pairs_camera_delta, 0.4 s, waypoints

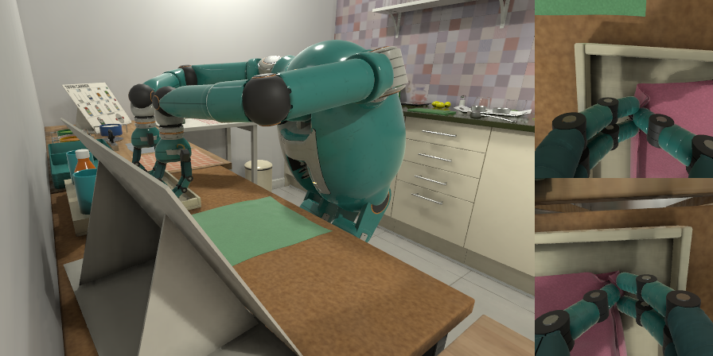R -364 -14 983, -1 95 32, 82 -17 54, 0, tips 0 -12 147, 12 2 147, -12 0 146. L -239 37 833, -1 94 33, -82 18 -54, 0, tips 0 17 143, 12 5 143, -12 7 143. Base. Camera 1138, 1 -95 -32

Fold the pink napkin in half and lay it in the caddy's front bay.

R: position x=+6 y=-4 z=+4 grip=+20 thumb thumb_x=+0 thumb_y=-8 thumb_z=-2 index index_x=+0 index_y=+18 index_z=+0 middle middle_x=+0 middle_y=+19 middle_z=+0 | L: position x=+5 y=-3 z=+1 grip=+19 thumb thumb_x=+0 thumb_y=+2 thumb_z=+2 index index_x=+0 index_y=-24 index_z=+3 middle middle_x=+0 middle_y=-26 middle_z=+3
